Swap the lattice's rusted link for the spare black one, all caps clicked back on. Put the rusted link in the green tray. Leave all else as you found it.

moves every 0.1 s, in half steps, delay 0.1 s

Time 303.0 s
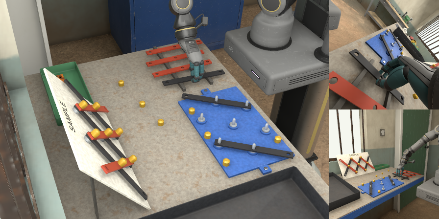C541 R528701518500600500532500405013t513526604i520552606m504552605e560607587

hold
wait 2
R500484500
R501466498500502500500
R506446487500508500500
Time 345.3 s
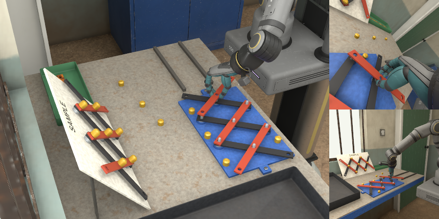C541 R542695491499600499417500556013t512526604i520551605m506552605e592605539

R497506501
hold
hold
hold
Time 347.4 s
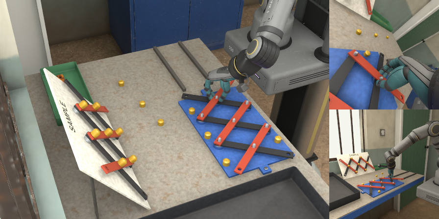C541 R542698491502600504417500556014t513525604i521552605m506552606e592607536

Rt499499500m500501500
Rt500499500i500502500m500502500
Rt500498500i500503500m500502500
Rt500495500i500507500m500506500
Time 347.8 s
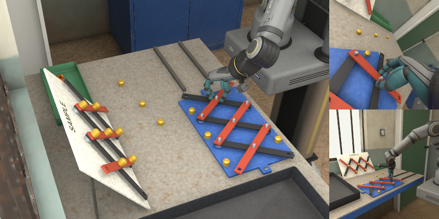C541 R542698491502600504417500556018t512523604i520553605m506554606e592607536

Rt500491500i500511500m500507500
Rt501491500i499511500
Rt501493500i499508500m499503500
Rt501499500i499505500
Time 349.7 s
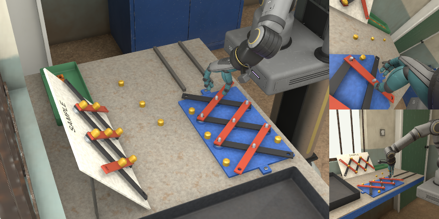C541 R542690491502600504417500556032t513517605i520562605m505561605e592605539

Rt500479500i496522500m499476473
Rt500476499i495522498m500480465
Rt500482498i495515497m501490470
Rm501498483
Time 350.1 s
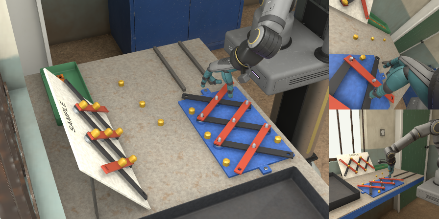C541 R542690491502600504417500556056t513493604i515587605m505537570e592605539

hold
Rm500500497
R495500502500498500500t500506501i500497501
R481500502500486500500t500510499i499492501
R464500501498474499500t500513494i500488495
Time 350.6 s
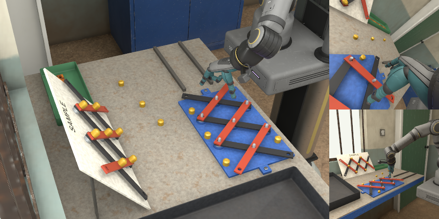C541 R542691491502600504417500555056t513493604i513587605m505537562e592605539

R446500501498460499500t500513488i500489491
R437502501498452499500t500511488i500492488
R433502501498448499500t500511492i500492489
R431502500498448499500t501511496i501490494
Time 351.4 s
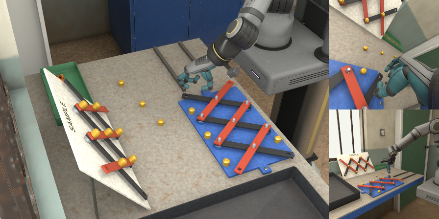C541 R524691490501600503401501512018t514518590i514561591m505537562e587602544

R431502500498446499500t499500500i500499500
R431504500498446499500t500499500i501497499
R431504500497448501500t500506498i501493497m500500498
R431502500497448501500t501501500i500501500m500499500
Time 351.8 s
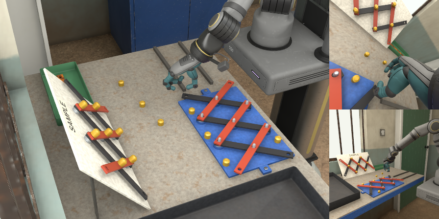C541 R514692490501600503401502484017t514518590i514558591m505537562e582602546

R431502500497448501500m500500501
R428502501497448501500t500498501
R428502501498448499500
R428502501498446499500
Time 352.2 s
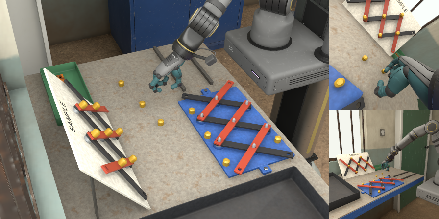C541 R504693490500600502409501458016t514519590i514560591m505537563e574604548

R430502502497446501500
R432504503497446501500
R443514504496446500500
R457528502496448500500
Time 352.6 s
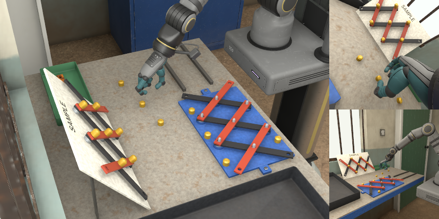C541 R494693490500600502424501435016t514519591i514560591m505537563e560608555

R472546502496452500500
R486556502496458500500
R493556501497470501500
R497550501
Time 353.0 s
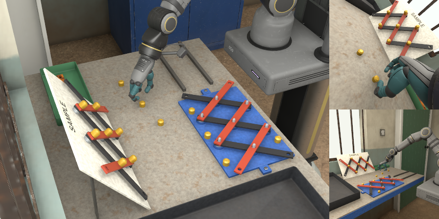C541 R490700490500600500443501418016t514519591i514560591m505537563e549615562

R499534502
hold
hold
hold
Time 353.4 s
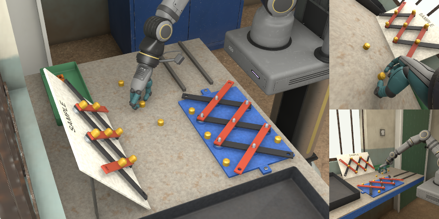C541 R489706490500600500447500415016t514519591i514560591m505537563e546617563

hold
hold
hold
R500500500
R501500498
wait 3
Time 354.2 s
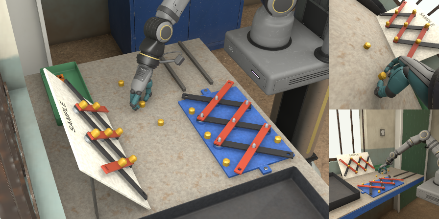C541 R490706490500600500447500415016t514519591i514560591m505537563e546617562

R502498501t500503500i500497500
R504496500t500505500i500495500
hold
Ri501495500
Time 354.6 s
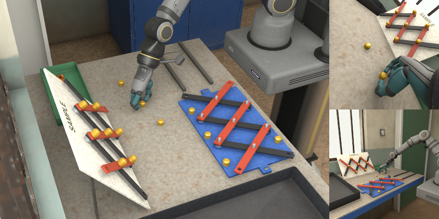C541 R490706490500600500447500415011t514523591i514556591m505537563e547617562

Ri501495500
Rt501501500i501495500
Rt500502500i500495500
Ri499499500
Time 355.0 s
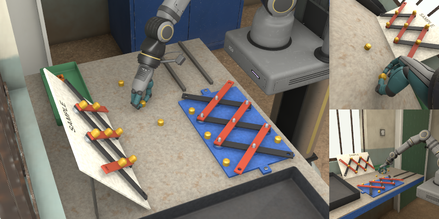C541 R490705490500600500447500415007t514524591i515551592m505537563e547617562

Rt500502498i500497498m500500499
Rt500506497i501494497m500500497
Rt501508496i502491495
R500496500m500500497
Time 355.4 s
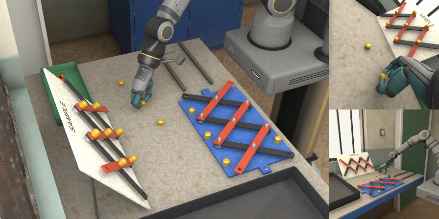C541 R490705490500600500447500415005t514526590i515550591m505537560e547617562

R500480500t501510496i502490495m500500497
R504460502
R517438502m500500497
R538426500
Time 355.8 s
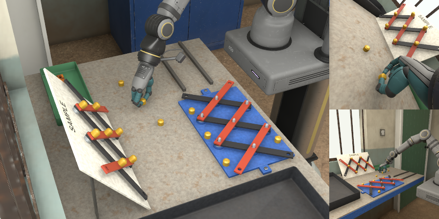C541 R491701490500600500447500415005t515526590i516550592m505537557e549615563

R577440497m500500498
R612462494i502489494m500500498
R639484493m500500498
R649494494
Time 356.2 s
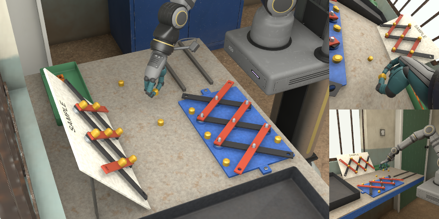C541 R504694489500600500447500415005t515526590i517550592m505537555e560606564

R654498494m500501498
R654500494
R654500494
R654500494
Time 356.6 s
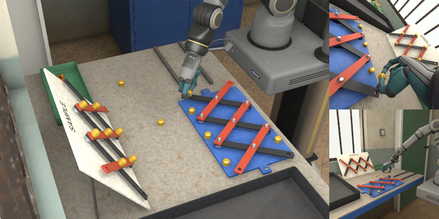C541 R528694488499600500447500415005t514526590i518550592m505538553e575599563

R651500495
R649500494
R636498494
R618500495
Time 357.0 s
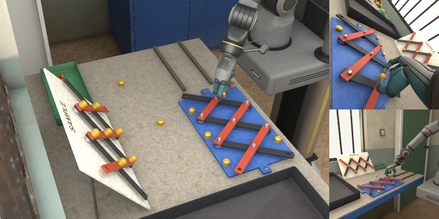C541 R550694487499600500447500415005t514526590i518550592m505538553e589596564

R587508495t502510496
R557516496
R530518497
hold
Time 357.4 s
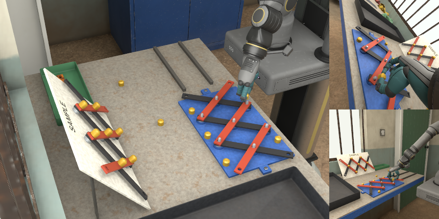C541 R562695486499600500447500415005t515526590i518550592m505538553e592596565

R504506500
hold
hold
hold
R497500501
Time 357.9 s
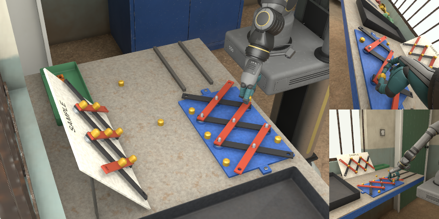C541 R563696486500600500447500415005t515526590i518550592m505538553e592596565

R496502500
R496504500
R496508500
R497510501
R500512500
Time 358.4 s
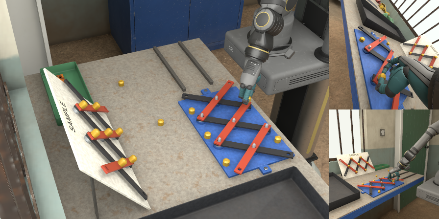C541 R562697486500600500447500415005t515526590i518550592m505538553e591596564

hold
hold
hold
R497500501
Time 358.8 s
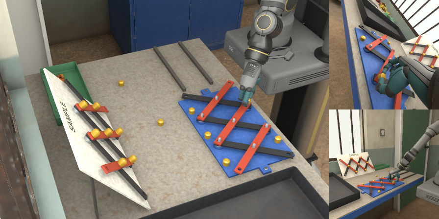C541 R562698486500600500447500415005t515526590i518550592m505538553e590596563

Rt502510496
hold
hold
hold
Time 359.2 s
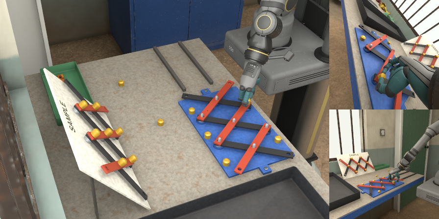C541 R562698486500600500447500415005t516526590i518549592m505538553e590596563

hold
Rt501505498i500494497
Rt499500500i500499500
Rt500499500i500501500
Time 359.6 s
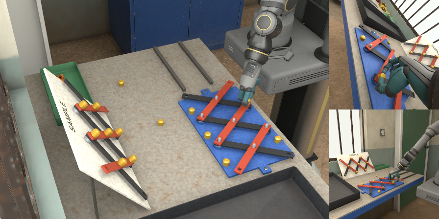C541 R562698486500600500447500415006t516525590i518549592m505538553e590596563

Rt500498500i500502500
Rt500497500i500502500
Rt500497500i500503500
Rt499493500i499508500m500499504
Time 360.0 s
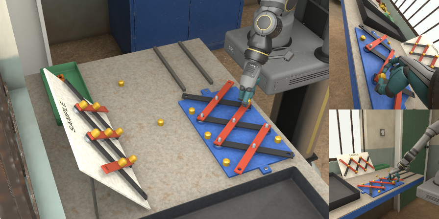C541 R562698486500600500447500415009t516523591i518552592m505538553e590596563

Rt498496500i497507500m500498506
Rm500498506
Rt499501500m500500505
R499490502i499501499m500501504
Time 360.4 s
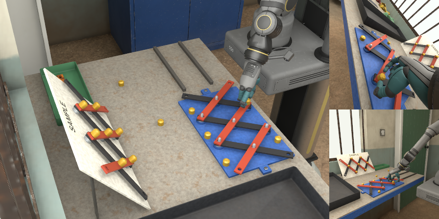C541 R562698486500600500447500415017t514518591i516559592m505536559e590596563

R497474501i499500499
R483466498m500500502
R455468496i499500500
R422478491
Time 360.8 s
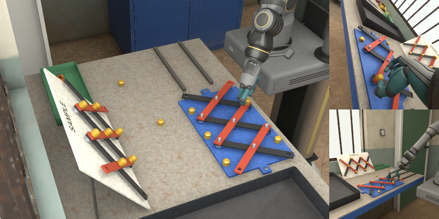C541 R561695486500600500447500415016t514519591i514559591m505537562e592596565

R393488487
R375494484
R363498485
R361502484500498500500
